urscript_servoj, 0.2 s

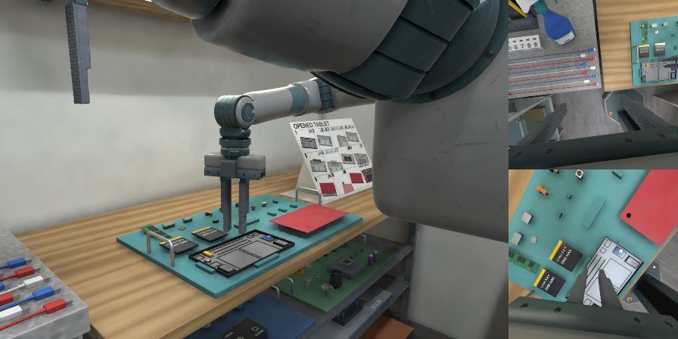R joints 83 24 -97 115 80 -83 -22, 499 -46 59, 0 1 -100, -92 -39 -1, 26. L joints 123 67 -95 122 -66 104 -122, 439 366 350, 0 0 -100, 0 -100 0, 128. Torso joints 696. Base. Camera -35 497 345, 65 -74 -20, -75 -66 0
servoj([1.4551, 0.4191, -1.6910, 2.0033, 1.3953, -1.4565, -0.3754]) # right
rq_move(204) # right
servoj([2.1413, 1.1720, -1.6586, 2.1358, -1.1436, 1.8166, -2.1332]) # left
rq_move(0) # left
set_torso([0.696])
set_base([0.000, 0.000, 0.0000])

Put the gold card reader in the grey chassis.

servoj([1.4959, 0.6107, -1.7253, 2.0501, 1.4205, -1.4164, -0.8911]) # right
servoj([2.1416, 1.1736, -1.6586, 2.1350, -1.1443, 1.8181, -2.1353]) # left
set_base([0.000, 0.000, 0.0003])
